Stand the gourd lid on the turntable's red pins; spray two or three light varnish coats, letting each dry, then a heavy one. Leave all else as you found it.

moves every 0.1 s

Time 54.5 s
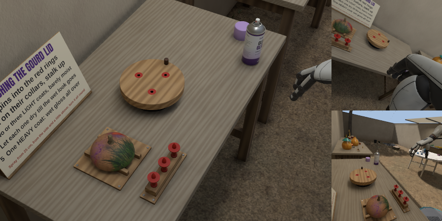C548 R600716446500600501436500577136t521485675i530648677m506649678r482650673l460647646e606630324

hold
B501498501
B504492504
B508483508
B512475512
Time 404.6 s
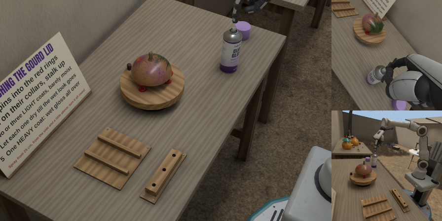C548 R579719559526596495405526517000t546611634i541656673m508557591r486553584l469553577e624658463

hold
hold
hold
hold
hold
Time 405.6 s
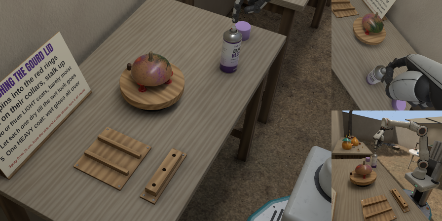C548 R579719559526596495405526517000t546611634i541656673m508557591r486553584l469553577e624658463

hold
hold
hold
hold
hold
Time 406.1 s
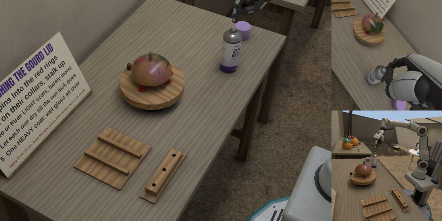C548 R579719559526596495405526517000t546611634i541656673m508557591r486553584l469553577e624658463

hold
hold
hold
hold
hold
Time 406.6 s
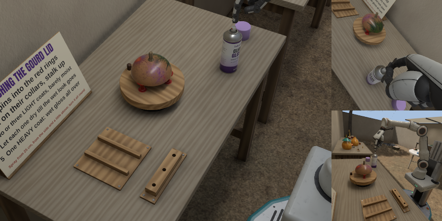C548 R579719559526596495405526517000t546611634i541656673m508557591r486553584l469553577e624658463

hold
hold
hold
hold
hold
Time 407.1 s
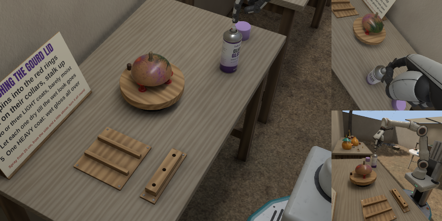C548 R579719559526596495405526517000t546611634i541656673m508557591r486553584l469553577e624658463

hold
hold
hold
hold
hold
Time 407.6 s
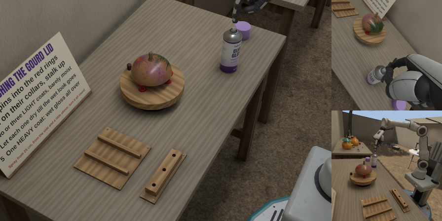C548 R579719559526596495405526517000t546611634i541656673m508557591r486553584l469553577e624658463

hold
hold
hold
hold
hold
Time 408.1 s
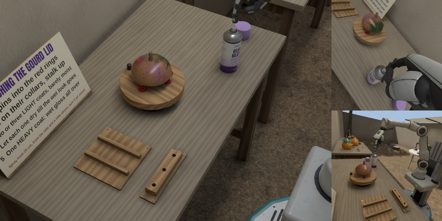C548 R579719559526596495405526517000t546611634i541656673m508557591r486553584l469553577e624658463

hold
hold
hold
hold
hold
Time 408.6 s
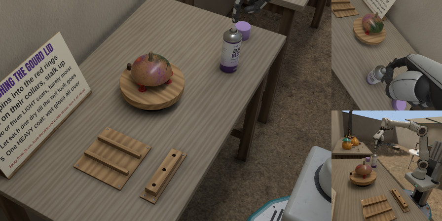C548 R579719559526596495405526517000t546611634i541656673m508557591r486553584l469553577e624658463

hold
hold
hold
hold
hold
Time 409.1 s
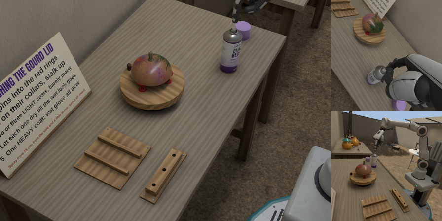C548 R579719559526596495405526517000t546611634i541656673m508557591r486553584l469553577e624658463

hold
hold
hold
hold
hold
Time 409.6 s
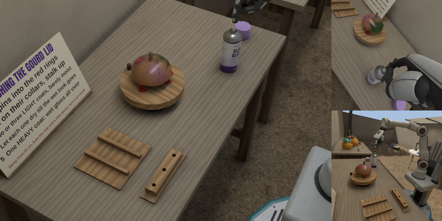C548 R579719559526596495405526517000t546611634i541656673m508557591r486553584l469553577e624658463

hold
hold
hold
hold
hold
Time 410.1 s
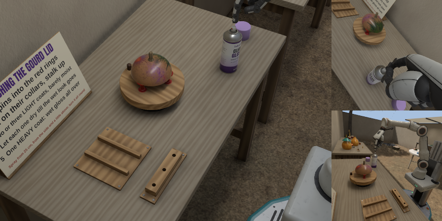C548 R579719559526596495405526517000t546611634i541656673m508557591r486553584l469553577e624658463

hold
hold
hold
hold
hold
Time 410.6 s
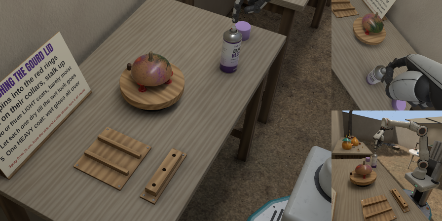C548 R579719559526596495405526517000t546611634i541656673m508557591r486553584l469553577e624658463

hold
hold
hold
hold
hold
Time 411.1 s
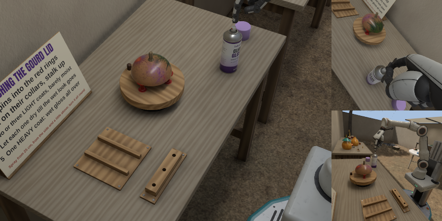C548 R579719559526596495405526517000t546611634i541656673m508557591r486553584l469553577e624658463

hold
hold
hold
hold
hold
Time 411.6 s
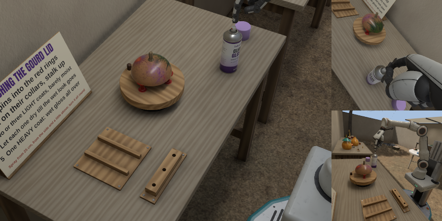C548 R579719559526596495405526517000t546611634i541656673m508557591r486553584l469553577e624658463

hold
hold
hold
hold
hold
